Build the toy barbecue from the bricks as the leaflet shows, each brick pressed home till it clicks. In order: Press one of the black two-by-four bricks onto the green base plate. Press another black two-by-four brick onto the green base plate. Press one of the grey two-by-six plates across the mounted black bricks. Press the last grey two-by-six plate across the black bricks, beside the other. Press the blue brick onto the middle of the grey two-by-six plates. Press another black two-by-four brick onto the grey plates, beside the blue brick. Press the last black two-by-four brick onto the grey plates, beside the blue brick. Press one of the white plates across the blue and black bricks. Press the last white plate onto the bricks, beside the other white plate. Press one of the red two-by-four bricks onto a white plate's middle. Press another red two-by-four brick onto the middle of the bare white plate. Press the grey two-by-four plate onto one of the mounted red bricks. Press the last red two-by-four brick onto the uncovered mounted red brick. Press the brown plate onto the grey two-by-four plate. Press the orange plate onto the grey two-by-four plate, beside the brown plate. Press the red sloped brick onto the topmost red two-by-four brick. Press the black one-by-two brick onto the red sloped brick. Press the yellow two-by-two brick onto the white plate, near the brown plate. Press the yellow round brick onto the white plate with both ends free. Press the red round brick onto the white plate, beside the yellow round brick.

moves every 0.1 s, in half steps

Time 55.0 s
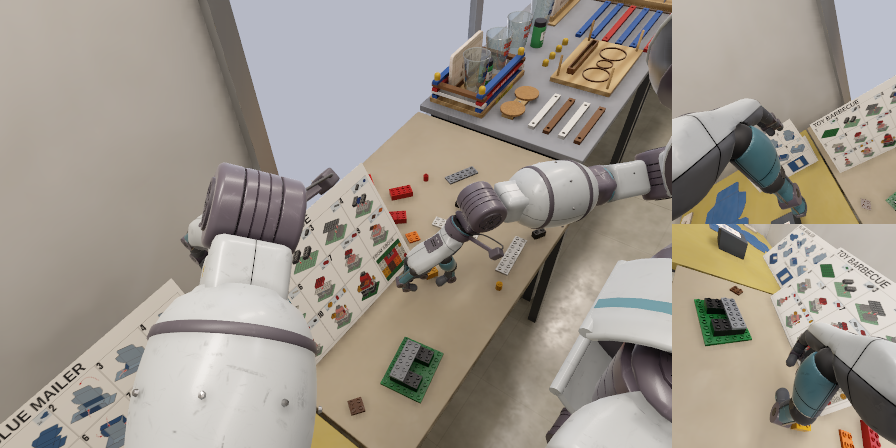C548 R522750425496600500403496478026t524526634i525590635m508555593e660704458 L449637352500600500577500436119t522514652i530370654m506370654e465618225

R546500629496440498500
R547500627496440498500
R545500627498440498500
R546500629498438498500
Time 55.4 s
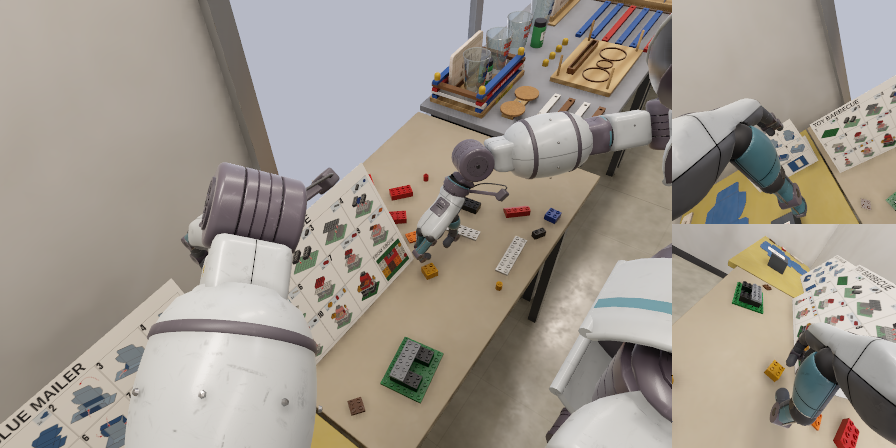C548 R532750450497600499420497440026t524526634i525590635m508555593e663685473 L449637352500600500577500436119t522514652i530370654m506370654e465618225

R546500631498436498500
R546500631498436498500
R546500631500436498500
R548500631502434496500
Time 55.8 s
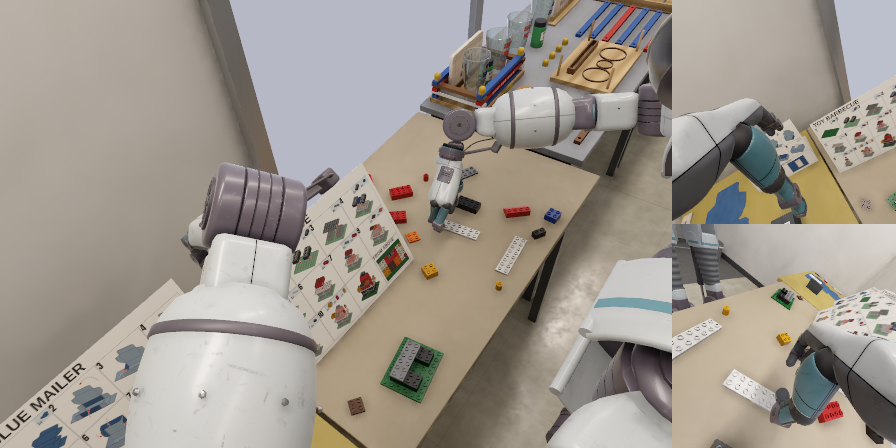C548 R541750476497600498453497412026t524526634i525590635m508555593e657680478 L449637352500600500577500436119t522514652i530370654m506370654e465618225

R548500629502434496500
R546500629502436496500
R546502629502436496500
R546504629504436496500
